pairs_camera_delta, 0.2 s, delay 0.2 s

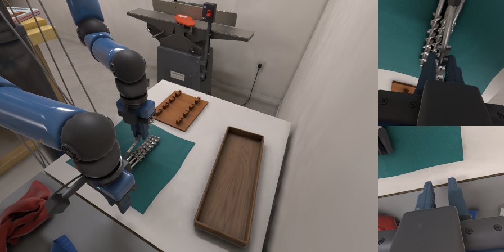R -162 178 452, -4 73 69, 86 37 -34, 24. L -149 22 604, -4 72 69, -94 -26 22, 18. Base. Camera 1323, 4 -73 -69

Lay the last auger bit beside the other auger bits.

R: position x=+0 y=-1 z=+0 rotation rx=-0.1 ry=+0.0 rz=+0.0 | L: position x=-12 y=+37 z=+4 rotation rx=-1.0 ry=+7.2 rz=+7.0 grip=-18 | base forward=+0 left=+0 turn_left=+0.0
